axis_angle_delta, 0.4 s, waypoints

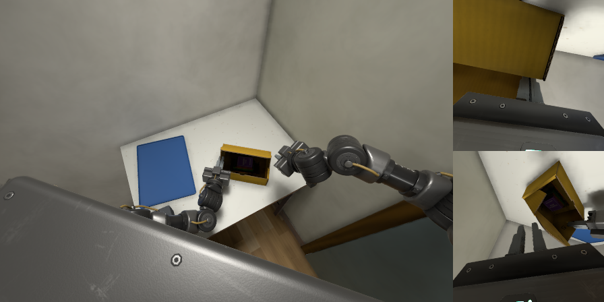R 541 -52 238, 58 31 -75, -79 46 -41, 16. L 538 180 92, 98 12 -17, -12 99 0, 2. Base. Head 18 56. Camera 117 21 825, 53 17 -83, 30 -95 0

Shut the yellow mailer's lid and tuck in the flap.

right position: 2.0 7.2 0.8; rotation: -0.61 0.15 0.78 19.3; gripper: 5.2
left position: 0.1 -0.1 -0.1; rotation: 0.51 0.81 0.30 0.7; gripper: 0.0
base: 0.0 0.0 0.0
head: -0.2 0.0
